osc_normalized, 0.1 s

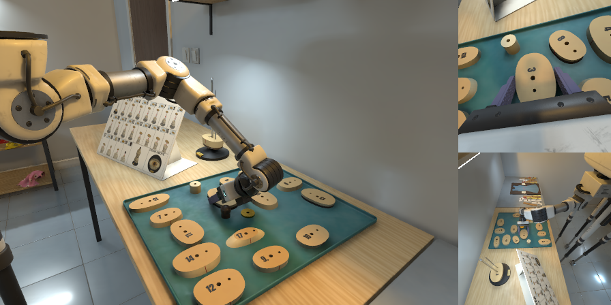R 675 47 19, -2 77 -64, 100 3 0, 76. Base. Camera 280 -532 447, 54 76 -37, 82 -57 2

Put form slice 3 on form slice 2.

[-0.001, 0.004, 0.040, 0.000, 0.000, 0.000, -0.30, 0.000, 0.000, 0.000]
